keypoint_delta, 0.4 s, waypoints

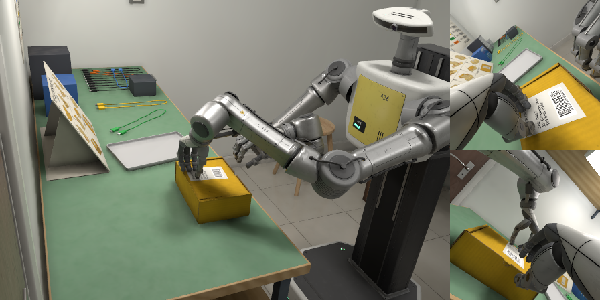R 104 606 1155, -60 79 -15, -73 -61 -29, 30, tips 15 27 134, 25 73 135, 6 73 135, -11 75 132. L -44 619 1098, 0 100 0, 44 0 -90, 24, tips 16 -32 133, 24 -71 135, 6 -73 134, -11 -75 131. Base. Camera 1510, 3 44 90, 100 -7 0

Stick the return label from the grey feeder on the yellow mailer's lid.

R502571510498497479494487478t499500500i500499500r500499500 L499505500504499494499499505t499504501i500498501m500499501r500500500 B500500500
